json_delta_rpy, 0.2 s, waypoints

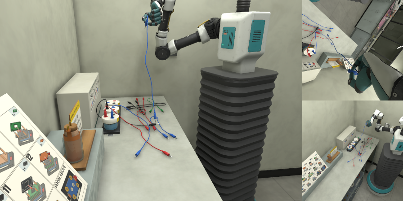R 457 -182 522, 89 20 -41, -36 84 -40, 1, tips 17 34 107, 19 54 109, 6 46 62, -10 43 56, -22 42 51. Base. Camera 953 867 512, -42 -85 -33, -89 45 0

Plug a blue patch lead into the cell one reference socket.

{"arm": {"position": {"x": 0.2, "y": 0.3, "z": 0.2}, "grip": 0.00, "thumb": {"thumb_x": 0.4, "thumb_y": 9.5, "thumb_z": -5.9}, "index": {"index_x": 3.1, "index_y": -13.8, "index_z": -8.8}, "middle": {"middle_x": 0.0, "middle_y": 0.0, "middle_z": 0.2}, "ring": {"ring_x": -0.1, "ring_y": 0.0, "ring_z": -0.1}, "little": {"little_x": 0.4, "little_y": 0.0, "little_z": 0.0}}, "base": {"forward": -0.2, "left": 0.0, "turn_left": 0.0}}
